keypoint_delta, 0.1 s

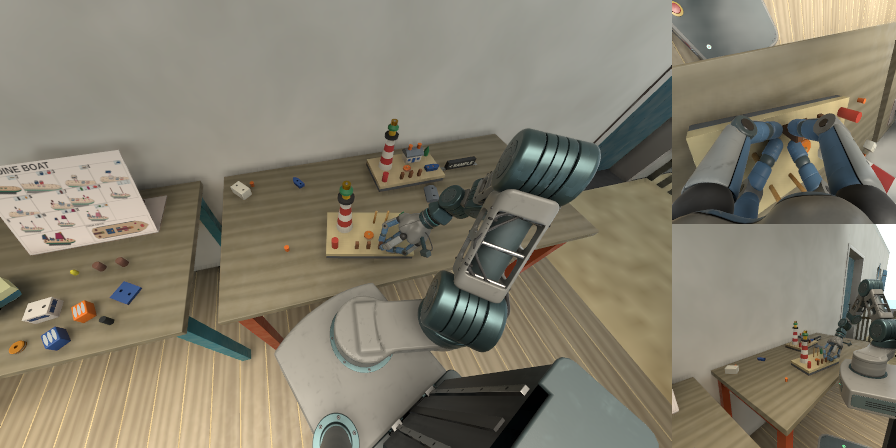R 172 693 415, -57 82 1, -58 -40 71, 17, tips 0 -16 157, 21 0 158, 0 20 158, -15 0 157. Base. Head -35 54. Camera 755, 0 81 58, 100 0 0

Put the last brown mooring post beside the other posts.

R500500500502502497497498503i505500499m500504499r499500502 B500500500
